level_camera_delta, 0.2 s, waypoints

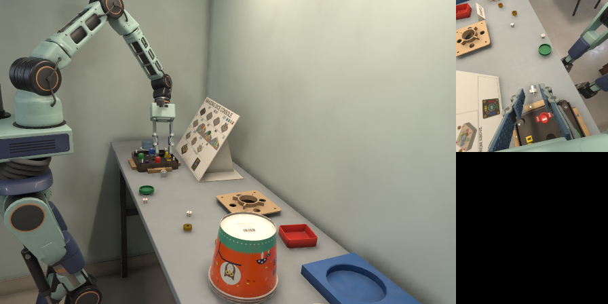R -225 436 1332, 13 86 -50, -95 -4 -32, 39. Base. Camera 543, 2 31 95, 100 -7 0

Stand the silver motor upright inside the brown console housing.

R500525502498508494500 B500500500
